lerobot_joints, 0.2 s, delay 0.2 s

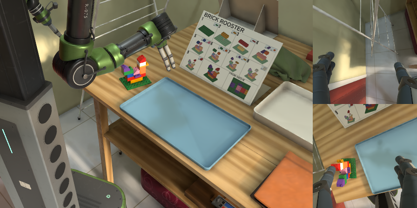R joints 28 -21 122 46 -75 93, 414 -297 220, 34 -8 -94, -61 -78 -15, 126, tips 0 -75 145, 12 74 146, -12 73 147. L joints 18 -12 110 29 -92 27, 487 281 193, 66 10 -74, -42 -78 -47, 126, tips 0 75 145, 12 -74 147, -12 -74 147. Torso joints 816. Base. Camera -657 -661 951, 71 25 -66, 36 -93 4
{"right_j1.pos": 27.9, "right_j2.pos": -21.3, "right_j3.pos": 121.5, "right_j4.pos": 45.7, "right_j5.pos": -75.2, "right_j6.pos": 93.1, "right_grip.pos": 100, "right_thumb_x.pos": 0.0, "right_thumb_y.pos": -75.0, "right_thumb_z.pos": 145.3, "right_index_x.pos": 11.5, "right_index_y.pos": 73.9, "right_index_z.pos": 146.3, "right_middle_x.pos": -11.5, "right_middle_y.pos": 73.4, "right_middle_z.pos": 146.5, "left_j1.pos": 18.0, "left_j2.pos": -12.0, "left_j3.pos": 109.9, "left_j4.pos": 28.6, "left_j5.pos": -91.5, "left_j6.pos": 27.4, "left_grip.pos": 100, "left_thumb_x.pos": 0.0, "left_thumb_y.pos": 75.2, "left_thumb_z.pos": 145.4, "left_index_x.pos": 11.5, "left_index_y.pos": -74.1, "left_index_z.pos": 146.5, "left_middle_x.pos": -11.5, "left_middle_y.pos": -74.1, "left_middle_z.pos": 146.5, "t1.pos": 816.1, "forward.pos": 0.0, "left.pos": 0.0, "turn_left.pos": 0.0}

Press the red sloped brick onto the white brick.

{"done": true}
